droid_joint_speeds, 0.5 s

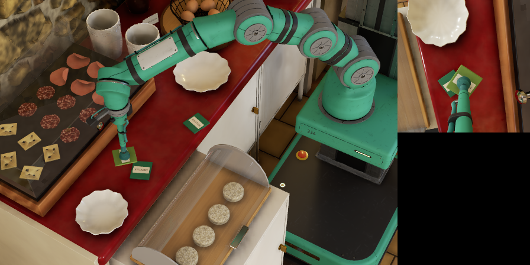R joints 43 43 8 62 -21 75 -64, 568 -477 71, 4 -3 -100, 0 -100 3, 0. Torso joints 432. Camera 1414 406 1605, -52 -37 -77, -53 85 -5

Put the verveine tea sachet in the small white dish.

[-0.25, 0.52, -0.23, -0.62, -0.13, 0.33, 0.14, 1.00, 0.000]
